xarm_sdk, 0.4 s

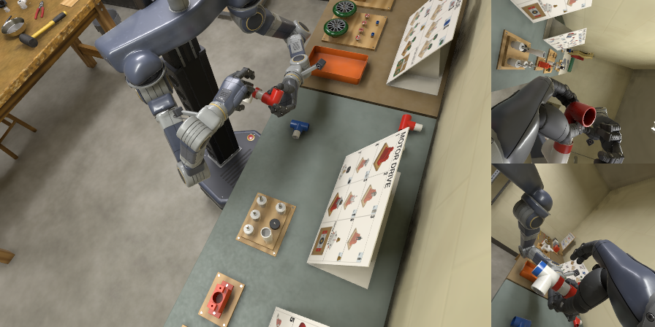R 345 -45 368, -10 65 -75, -25 72 65, 75, tips 15 2 124, 23 91 125, 6 92 125, -10 40 66, -22 39 60. L 398 11 322, -6 -77 63, -71 48 51, 25, tips 15 -25 124, 23 -66 125, 6 -66 125, -10 -43 56, -22 -42 51. Base. Camera 886 -389 1072, -45 22 -87, 68 72 -16
right.set_servo_cartesian([344.7, -45.3, 368.0, 139.2, 5.4, -165.2])
right.set_gripper_position(661)
right.move_thumb(15.4, 2.1, 124.1)
right.move_index(23.4, 91.2, 125.3)
right.move_middle(5.9, 92.2, 125.5)
right.move_ring(-9.8, 39.8, 66.1)
right.move_little(-21.7, 38.7, 59.7)
left.set_servo_cartesian([398.2, 10.6, 322.1, 39.0, -35.2, 30.7])
left.set_gripper_position(225)
left.move_thumb(14.9, -25.4, 123.9)
left.move_index(23.2, -66.1, 125.2)
left.move_middle(6.3, -65.6, 124.9)
left.move_ring(-10.0, -42.9, 55.9)
left.move_little(-21.8, -41.6, 50.7)
base.move(0.0, 0.0, 0.0)

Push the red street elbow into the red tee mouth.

right.set_servo_cartesian([339.5, -17.7, 334.4, 138.3, 7.1, -165.8])
right.set_gripper_position(487)
right.move_thumb(15.4, 11.5, 124.1)
right.move_index(23.4, 81.8, 125.4)
right.move_middle(5.9, 83.0, 125.5)
right.move_little(-21.5, 38.6, 59.7)
left.set_servo_cartesian([398.1, 10.5, 322.3, 39.1, -35.2, 30.7])
left.set_gripper_position(93)
left.move_thumb(19.2, -56.4, 112.1)
left.move_index(20.7, -47.6, 119.3)
left.move_middle(5.6, -50.8, 118.3)
left.move_ring(-10.3, -42.3, 56.2)
left.move_little(-21.4, -41.6, 50.7)
